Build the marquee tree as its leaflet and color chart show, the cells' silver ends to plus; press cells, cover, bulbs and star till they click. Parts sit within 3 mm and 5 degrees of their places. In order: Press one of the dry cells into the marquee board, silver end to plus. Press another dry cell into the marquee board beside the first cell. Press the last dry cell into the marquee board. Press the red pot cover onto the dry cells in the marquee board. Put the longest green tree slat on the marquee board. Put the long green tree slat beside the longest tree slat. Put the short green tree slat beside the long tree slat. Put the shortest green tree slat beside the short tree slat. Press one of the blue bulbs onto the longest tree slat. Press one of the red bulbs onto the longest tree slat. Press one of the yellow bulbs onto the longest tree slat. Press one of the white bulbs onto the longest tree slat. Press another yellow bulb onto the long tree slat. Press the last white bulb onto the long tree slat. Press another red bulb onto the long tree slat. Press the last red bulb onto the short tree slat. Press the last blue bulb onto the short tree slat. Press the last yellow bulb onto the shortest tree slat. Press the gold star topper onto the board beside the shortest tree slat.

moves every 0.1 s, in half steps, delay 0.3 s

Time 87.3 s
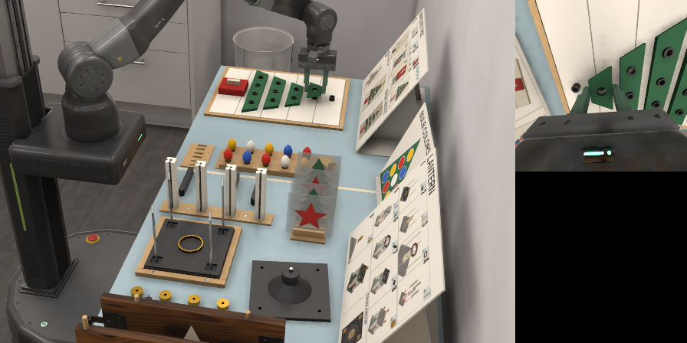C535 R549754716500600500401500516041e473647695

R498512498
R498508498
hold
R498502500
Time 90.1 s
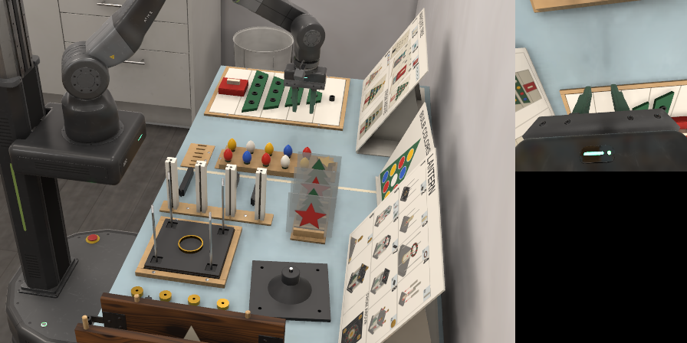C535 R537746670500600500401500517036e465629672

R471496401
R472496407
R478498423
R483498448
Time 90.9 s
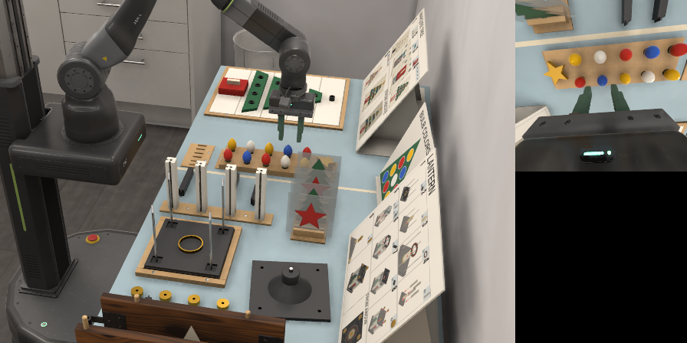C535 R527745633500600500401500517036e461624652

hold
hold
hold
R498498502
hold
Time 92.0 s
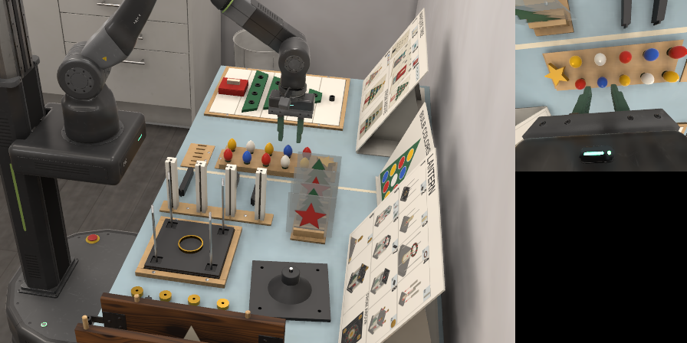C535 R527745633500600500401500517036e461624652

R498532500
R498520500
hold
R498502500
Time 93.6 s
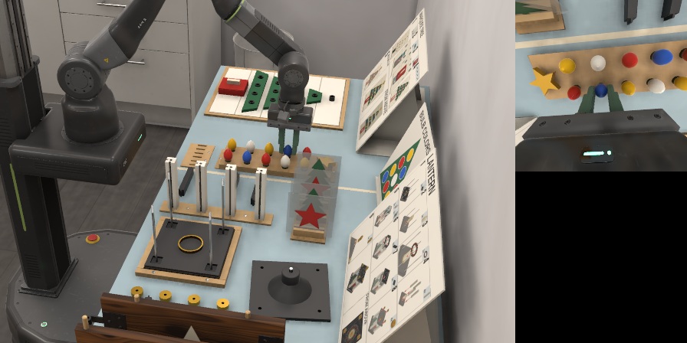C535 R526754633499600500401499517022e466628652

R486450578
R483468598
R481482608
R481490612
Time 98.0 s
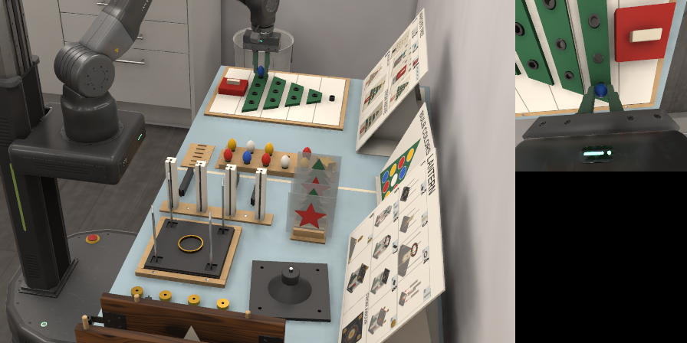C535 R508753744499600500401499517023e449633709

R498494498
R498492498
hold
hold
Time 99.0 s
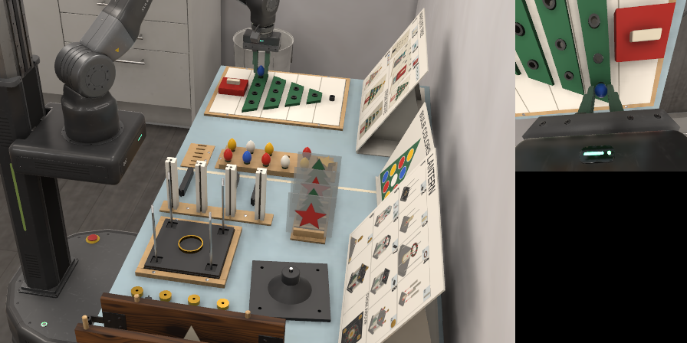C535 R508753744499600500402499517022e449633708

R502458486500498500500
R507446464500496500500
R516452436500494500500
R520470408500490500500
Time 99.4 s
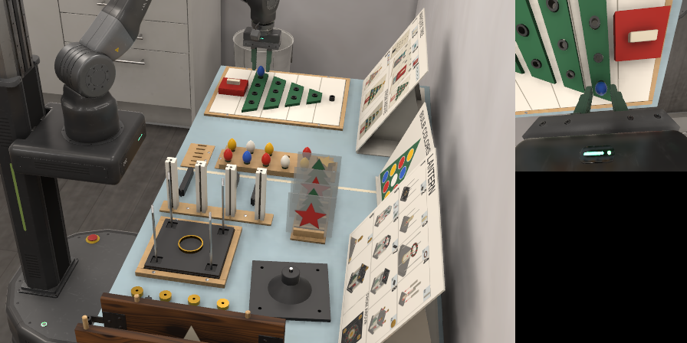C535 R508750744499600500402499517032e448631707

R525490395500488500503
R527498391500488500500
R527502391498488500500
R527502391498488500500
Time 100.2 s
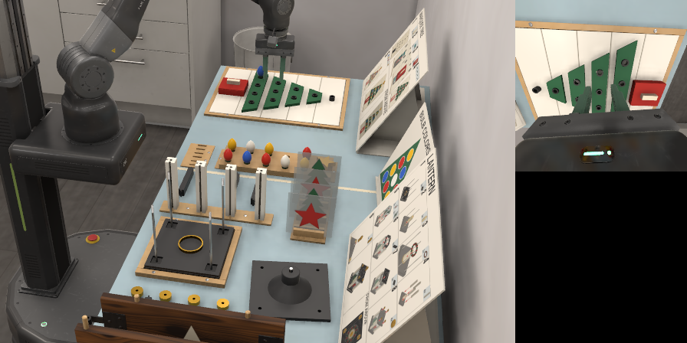C535 R518741708499600500400499503035e451623688

R527504391498488500500
R527504391498488498500
R525504393500488498500
R525502393500488500500
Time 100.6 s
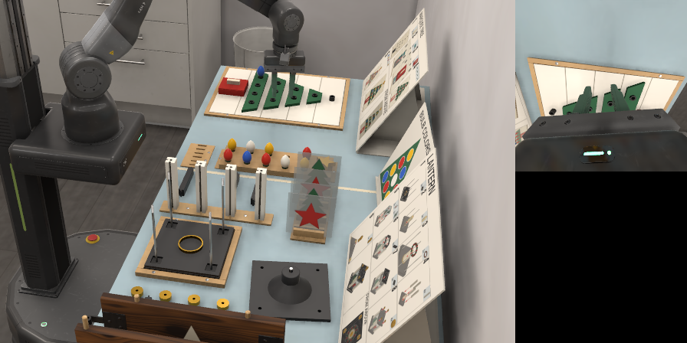C535 R524742685499600501400499495035e455622677

R527502391498488500500
R527504391498488500500
R525504395500490500500
R525504399500490498500
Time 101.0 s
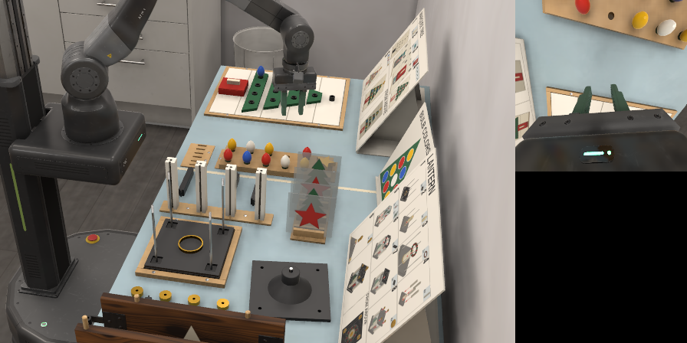C535 R530744661499600501401499485035e460624666

R520502416500490498500
R513502442
R507500470498496500500
R502500488498498500500
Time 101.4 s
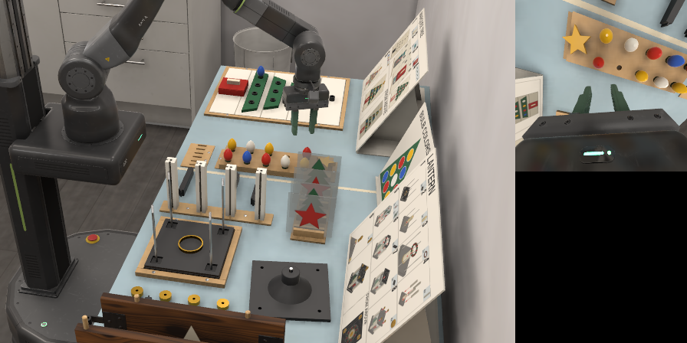C535 R536744641499600501402499478035e466628655

hold
hold
R498498502
hold
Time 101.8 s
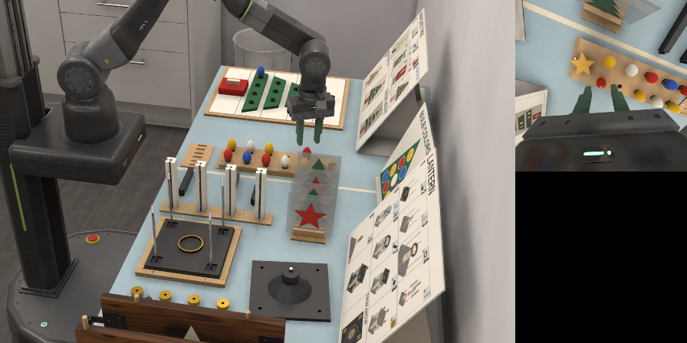C535 R539745630499600500404500474035e468630650

hold
R498498502
R498498504
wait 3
R496508500
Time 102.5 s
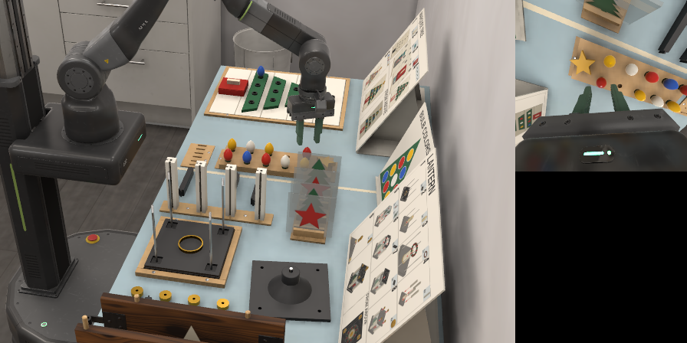C535 R538745631500600500403500474035e468630651

R496520500
R498534500
R498540500
R498532500
R498518500500500498500
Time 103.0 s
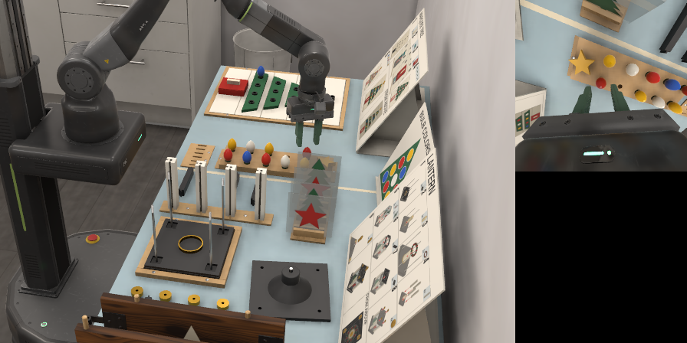C535 R538747631500600500403500474035e469631651

R498508500
R498502500
hold
R498498500500500500464
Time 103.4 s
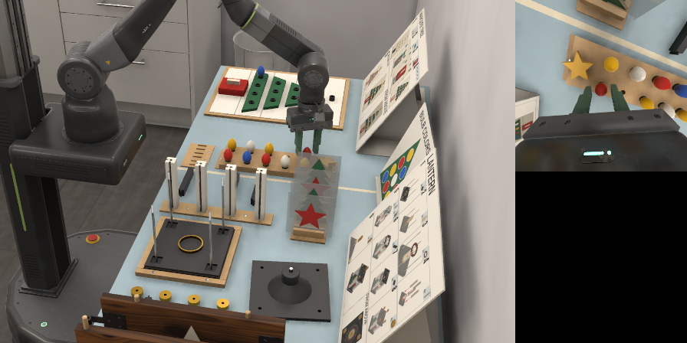C535 R538754631500600500403500474035e472634651

hold
hold
hold
R500500500
hold
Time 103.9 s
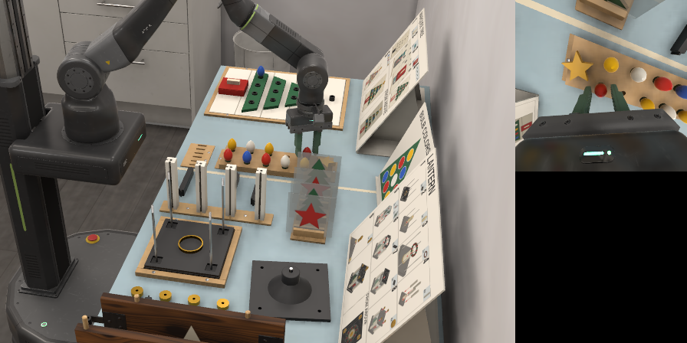C535 R538754631500600500403500474035e472634651

hold
hold
R498484500
R496466504
R492448518
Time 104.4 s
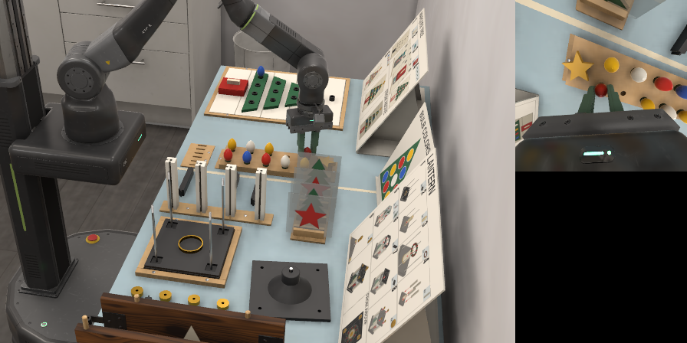C535 R538754631500600500403500474023e472634651

R487440538
R478448565
R470464587
R467478599
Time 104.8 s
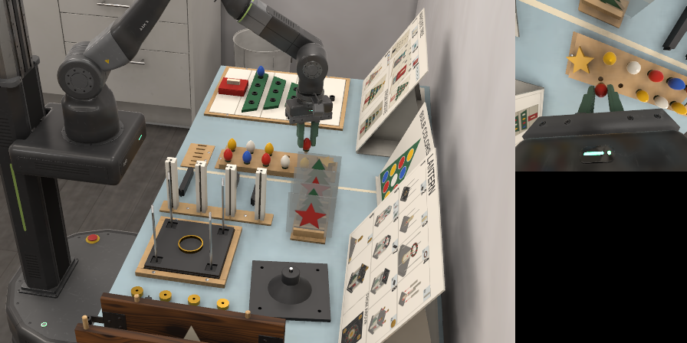C535 R537747633500600500403500474023e468630651

R465488601
R465492601
R465492599
R465490599
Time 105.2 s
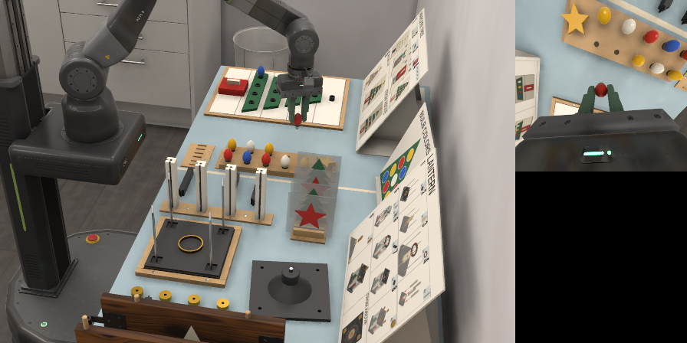C535 R531740652500600500403500474023e460623660

R465492601
R465492601
R467492599
R467490599
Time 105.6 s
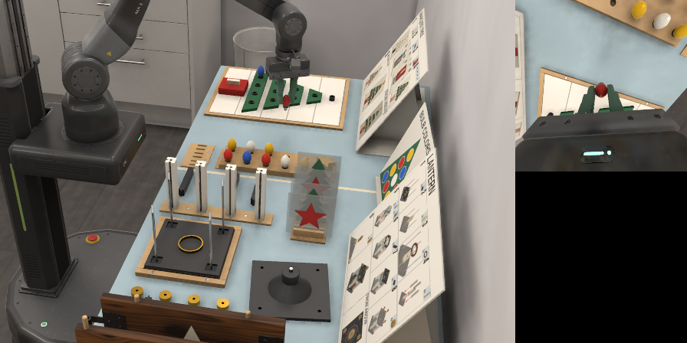C535 R525738671500600500403500474023e454620670

R465492599
R465492601
R465492601
R465496599
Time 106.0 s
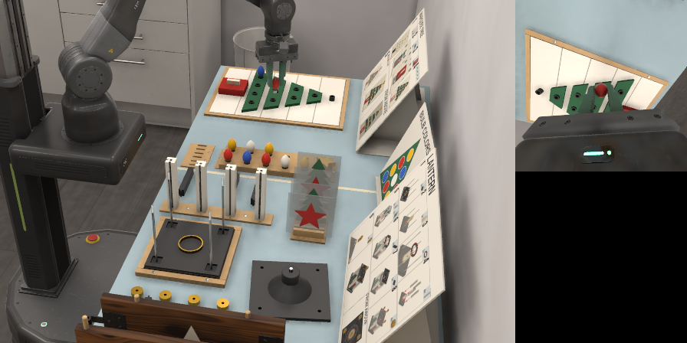C535 R517737696500600500403500474023e448619680

R466502595
R472518583
R478534567
R485538540
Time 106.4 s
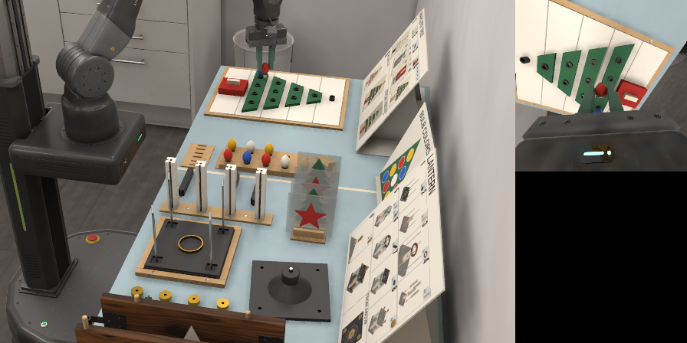C535 R510736718500600499403500474023e444619689

R492530514
R498516500
hold
hold
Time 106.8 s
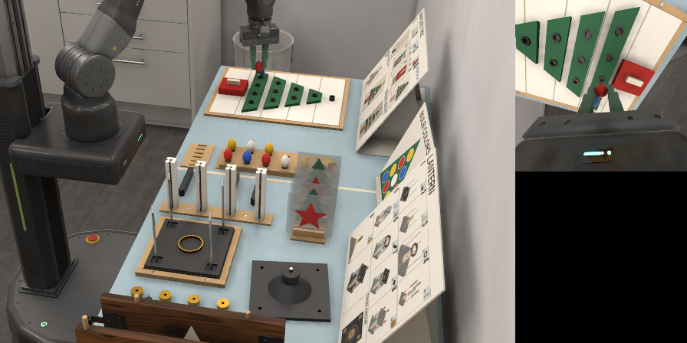C535 R506742730500600499403500474023e444623698

hold
hold
hold
R498500496
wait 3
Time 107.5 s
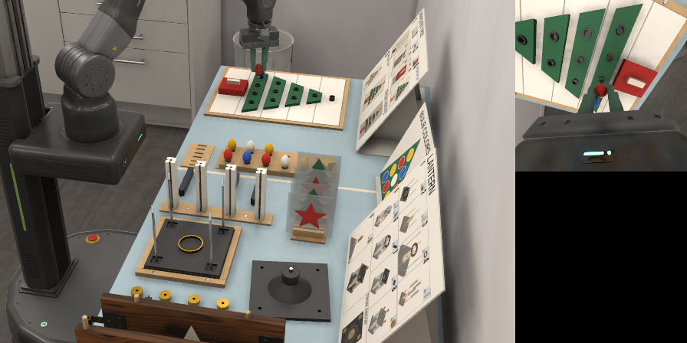C535 R506744731500600500403500474023e445624699

R496508500
R496520502
R498526502
R498526500
R498522498
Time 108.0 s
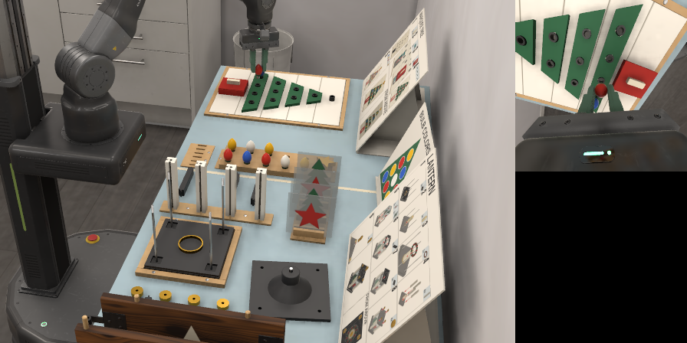C535 R506745730500600500403500474023e445624699

R498518498
R498518498
R498518498
R498518498
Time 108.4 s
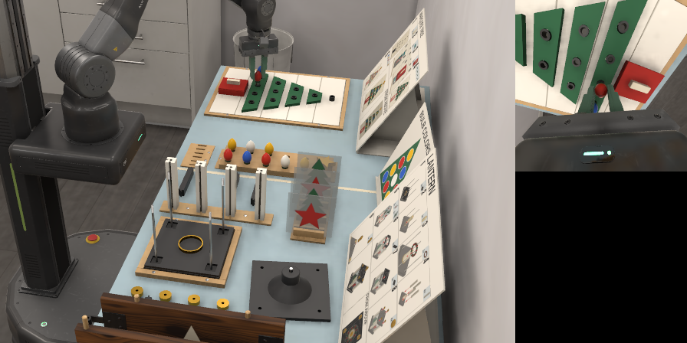C535 R506751731500600500403500474023e447627701

R498522498
R498524498
R498522498
R498508498
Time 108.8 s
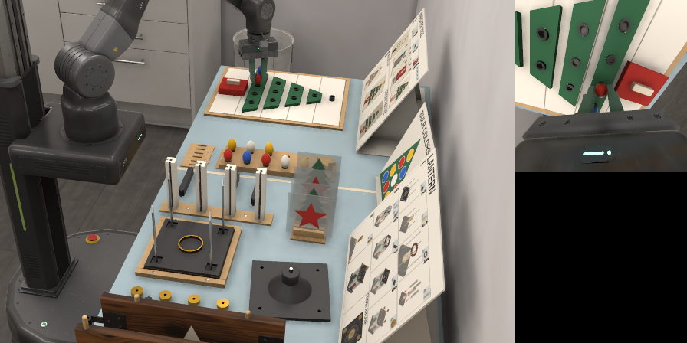C535 R506753731501600500403501474023e448628702

R498496498
R498492498
hold
hold
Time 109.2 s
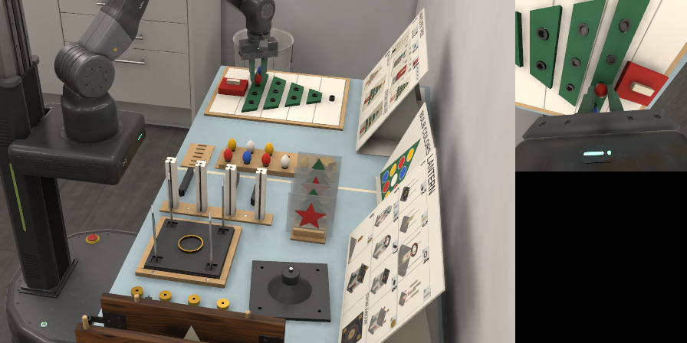C535 R506753731501600500403501474023e448628702

R498492498500500500510
hold
hold
hold
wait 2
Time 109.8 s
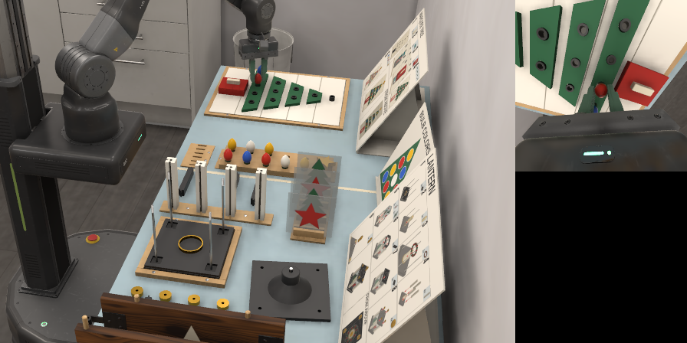C535 R506753731500600500403500474023e448627702

R498492498
R498474498
R496458486
R491446464500504500500
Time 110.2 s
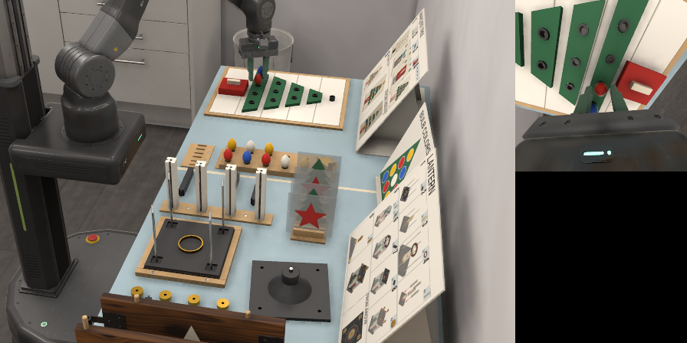C535 R506752731500600500403500474033e447627701

R486452436500508500500
R480470409500512500500
R481490393500514502503
R479500389500516502500
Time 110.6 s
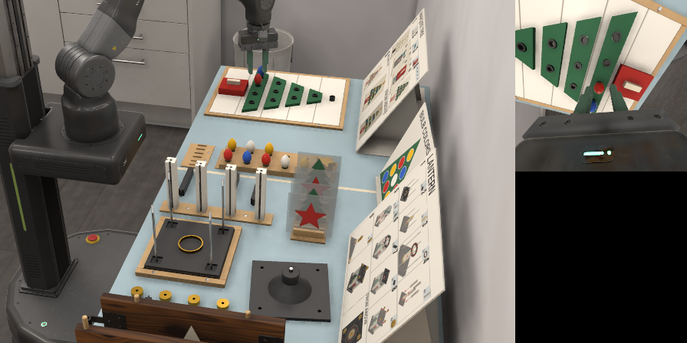C535 R505743726501600500403501476033e444623697

R479504389498516500500
R477504389498514500500
R479506389500514500500
R479506389500516500500
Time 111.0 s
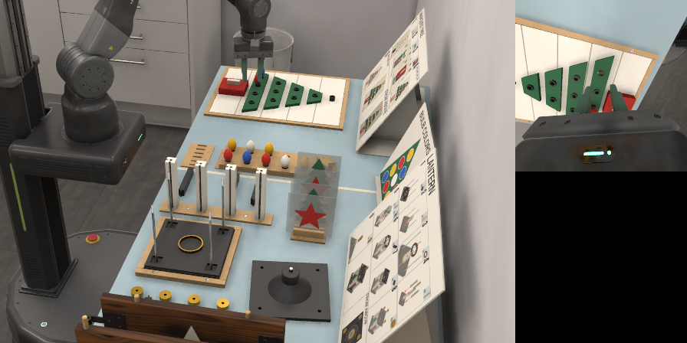C535 R501741703500600501401500487033e440616685

R479506389498516500500
R479504389498514500500
R479506389498514500500
R479506389498516500500
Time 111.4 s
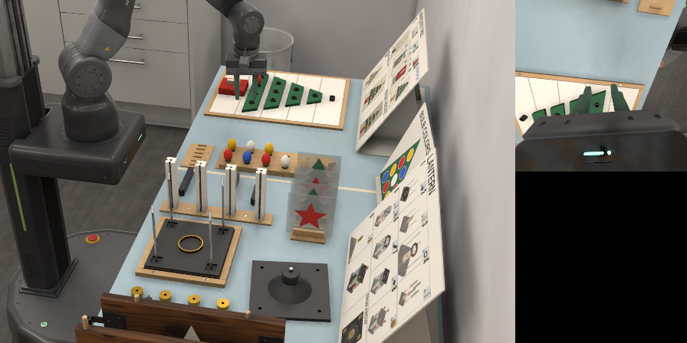C535 R497742682500600501400500496036e439612674

R479506391498514500500
R479504397500514500500
R484504416500512500500
R490502442498508500500
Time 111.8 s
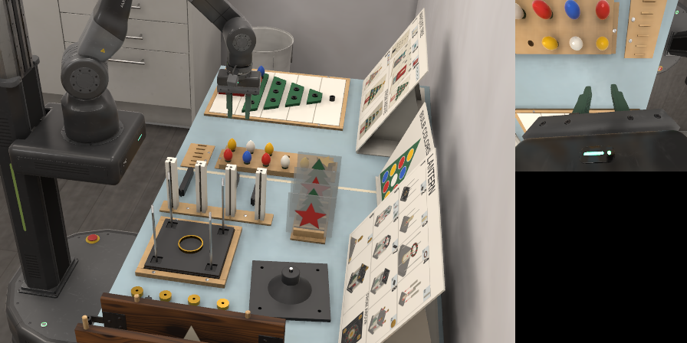C535 R492744656500600500400500509036e438610664

R495502468
R496500488
hold
hold
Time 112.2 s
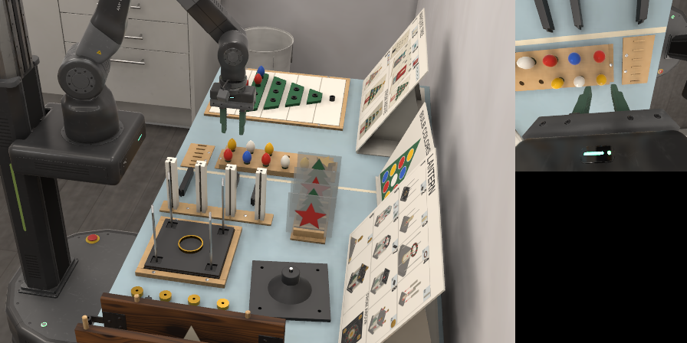C535 R489745640500600501401500517036e439610655

hold
hold
hold
R500500500
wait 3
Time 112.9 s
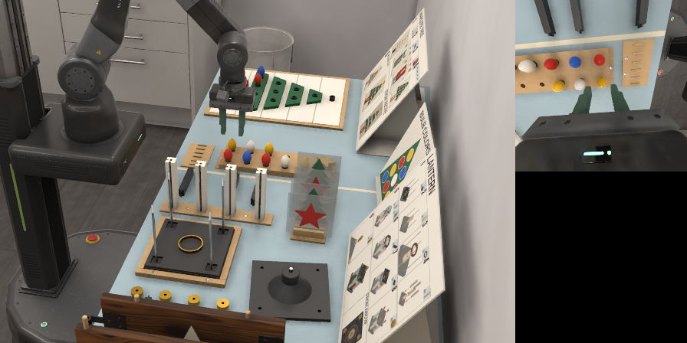C535 R489745639500600500401500516036e439610655

R498510502500502500500
R496522504
R496534502
R498538500500500498500
R498532500
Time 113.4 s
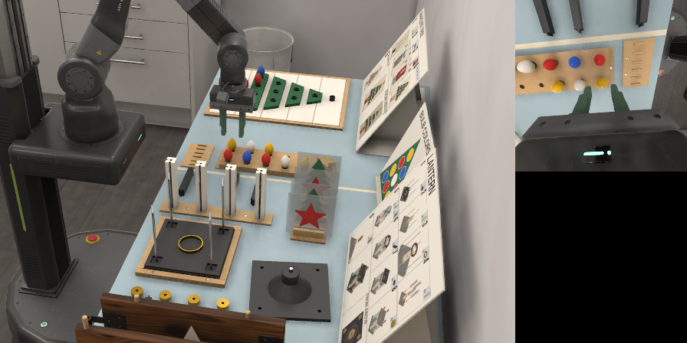C535 R489747639500600500402500517036e440611655

R498520500
R498508500
hold
hold
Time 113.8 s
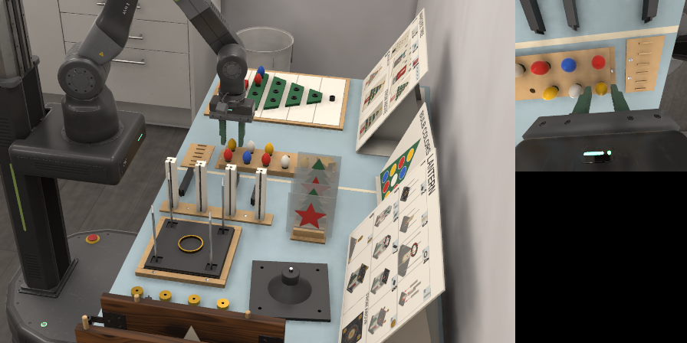C535 R489754639500600500402500517036e446614655

R498500500500500500464
hold
R500500500
hold
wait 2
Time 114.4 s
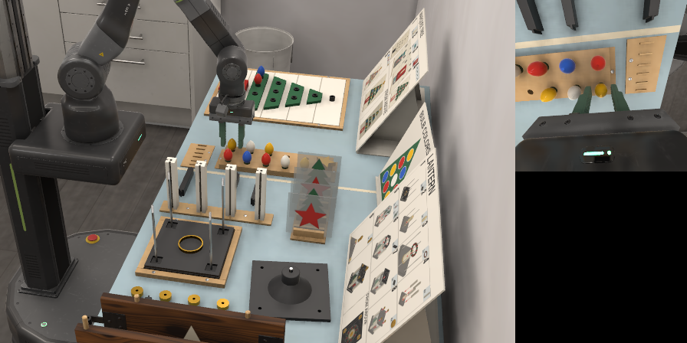C535 R489755639500600500402500517036e447615655

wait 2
R498484500
R498468504
R500450518
R505440536
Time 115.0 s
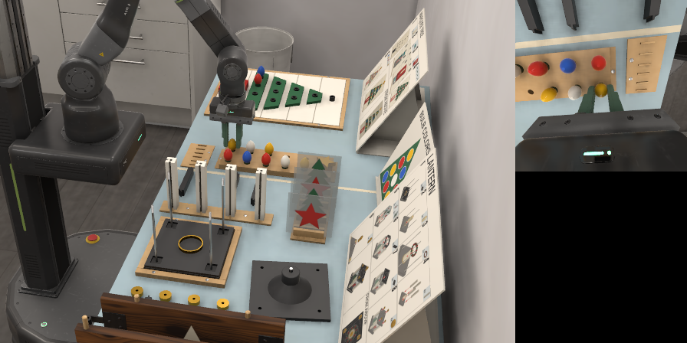C535 R489755639500600500402500517022e448615655

R510446562
R516462586
R519478599
R519486603
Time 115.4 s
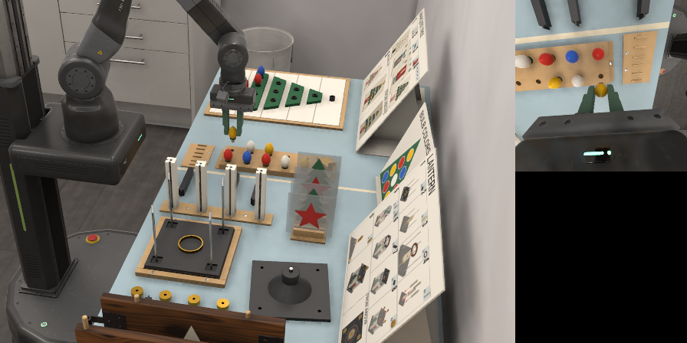C535 R490745643500600500402500517022e439610657

R517490602
R517490602
R519490601
R519490601
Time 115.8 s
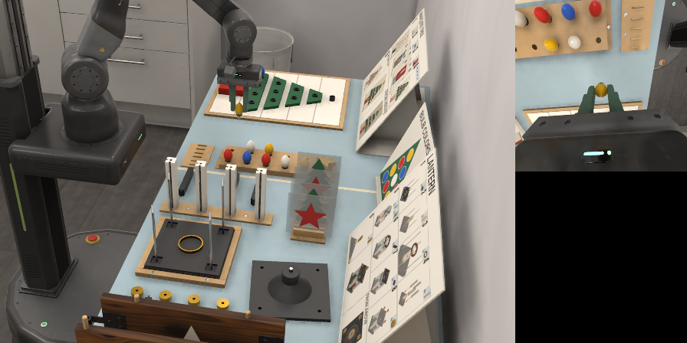C535 R494739663500600499402500517022e435609665

R519492603
R519492603
R519494601
R518502596
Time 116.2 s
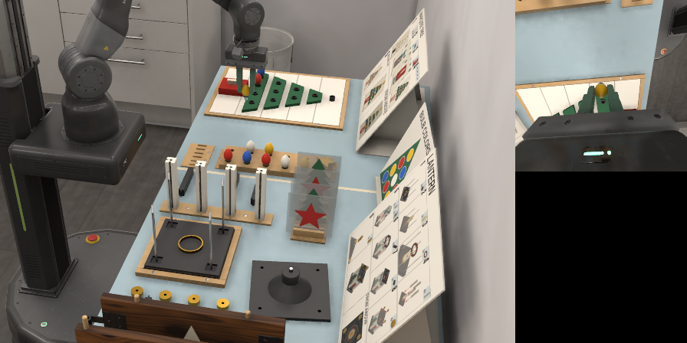C535 R498737685500600499402500517022e435611674

R514520584
R510534566
R507536538
R502530514
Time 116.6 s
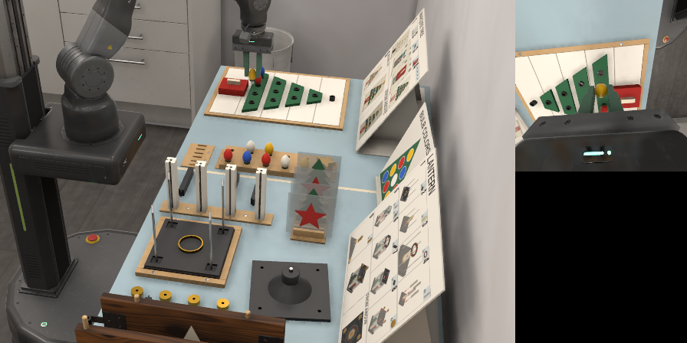C535 R502736708500600499402500517022e438615685

R498516502
hold
R498498498
hold
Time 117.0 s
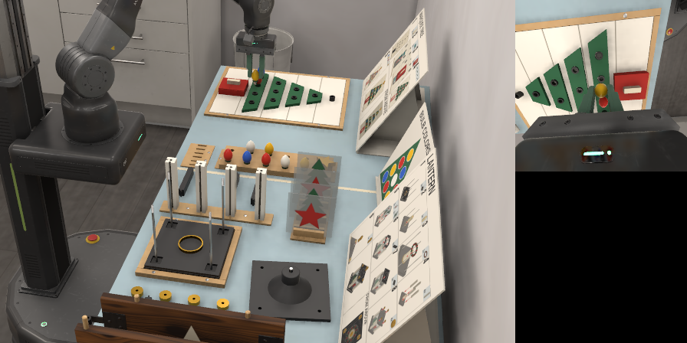C535 R504743717500600499402500517022e443620692

hold
hold
R498498496
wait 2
R498498498
hold
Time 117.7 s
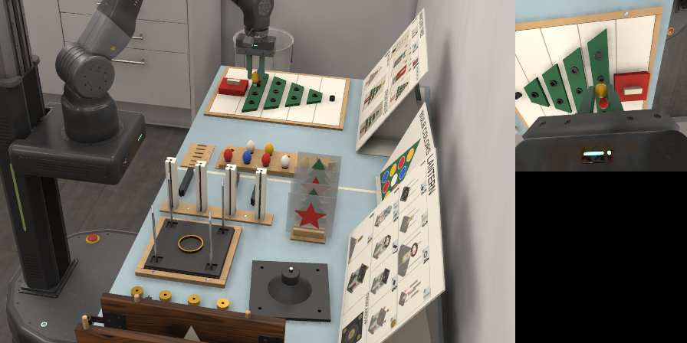C535 R504744717500600500402500517022e443620692

hold
R498510500
R498522500
R498528500
R498528498
R498522498
R498518498
